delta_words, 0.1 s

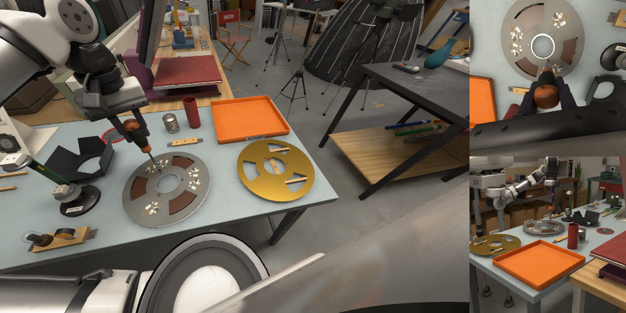R -246 262 300, 0 100 1, -83 1 -56, 31. Base. Camera 454, 0 76 65, 100 0 0

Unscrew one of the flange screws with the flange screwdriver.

R right 1 down 3 cw 20 tipleft 1 close 10 B500500500
